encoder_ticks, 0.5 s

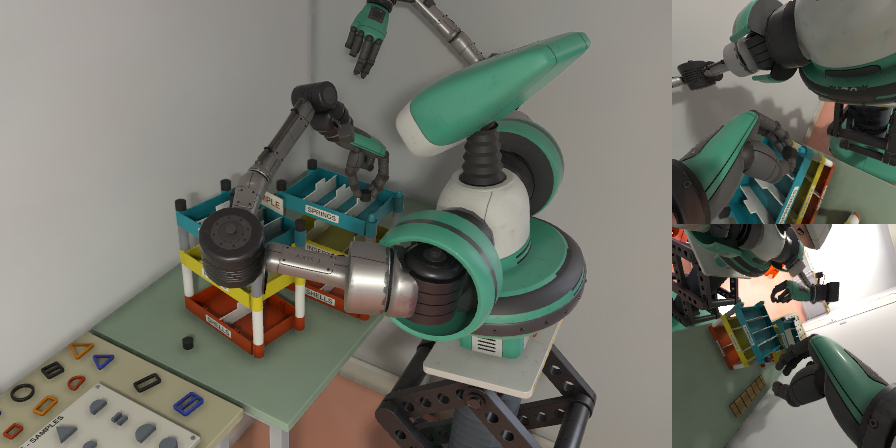R joints 121 66 -74 73 136 -111 -85, 449 -347 434, 28 17 -95, -37 93 6, 16, tips 15 31 124, 24 63 126, 6 62 126, -10 41 66, -22 39 60. L joints 102 27 -67 112 126 -82 -38, 285 -46 317, 1 0 -100, 63 77 1, 14, tips 16 -31 124, 24 -61 125, 6 -59 126, -10 -42 56, -22 -41 51. Torso joints 221. Base. Camera -197 1023 978, 38 -75 -53, -88 -47 3
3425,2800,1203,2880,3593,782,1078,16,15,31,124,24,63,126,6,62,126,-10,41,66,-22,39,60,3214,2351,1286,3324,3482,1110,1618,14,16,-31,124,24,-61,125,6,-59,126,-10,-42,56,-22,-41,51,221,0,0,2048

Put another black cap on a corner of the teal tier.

3425,2801,1203,2880,3593,782,1077,16,15,31,124,24,63,126,6,62,126,-10,41,66,-21,39,60,3184,2341,1263,3360,3447,1148,1625,0,17,-46,119,23,-54,123,6,-50,123,-10,-42,56,-21,-41,52,221,0,0,2048
